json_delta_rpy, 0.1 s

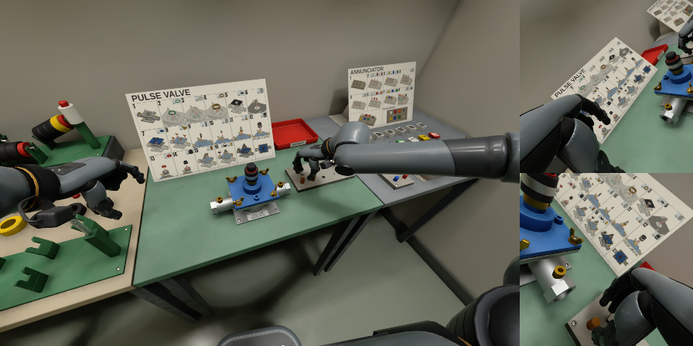R 571 -233 70, 0 -1 -100, 86 51 0, 31, tips 17 23 124, 26 71 125, 6 71 124, -13 40 67. L 418 242 220, 19 -5 -98, -95 24 -20, 46, tips 17 -4 124, 27 -89 125, 6 -44 75, -13 -40 66. Base. Head -8 45. Camera 131 -11 535, 70 -10 -71, -14 -99 0

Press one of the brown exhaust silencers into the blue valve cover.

{"right": {"position": {"x": -0.5, "y": -0.2, "z": -6.9}}}
